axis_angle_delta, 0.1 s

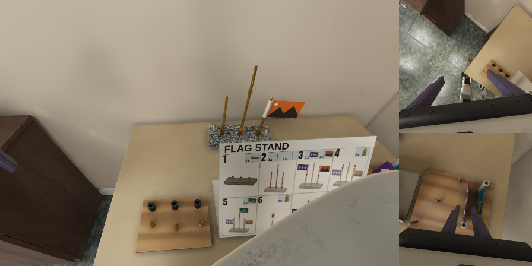R 57 -762 79, 32 -12 -94, -35 -94 0, 34. L 399 222 371, 1 -1 -100, 35 -94 1, 128. Base. Head -28 46. Camera 141 -38 603, 61 -33 -72, -47 -88 0

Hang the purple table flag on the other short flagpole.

right position: 0.0 0.0 -0.9; rotation: -0.48 0.00 -0.88 0.2
left position: 0.0 0.0 0.0
base: 0.0 0.0 0.0
head: 0.1 -0.1
